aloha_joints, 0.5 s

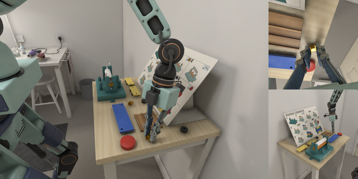R joints 0 52 -22 96 15 43 125, 487 -170 31, -15 -8 -98, 47 -88 0, 16. Torso joints 392. Base. Camera 329 -490 399, 25 84 -49, 96 -27 2
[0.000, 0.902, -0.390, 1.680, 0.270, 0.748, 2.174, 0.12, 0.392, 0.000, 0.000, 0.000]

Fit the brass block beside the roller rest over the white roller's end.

[-0.007, 0.699, -0.335, 1.806, 0.173, 0.759, 1.917, 0.08, 0.392, 0.000, 0.000, 0.000]
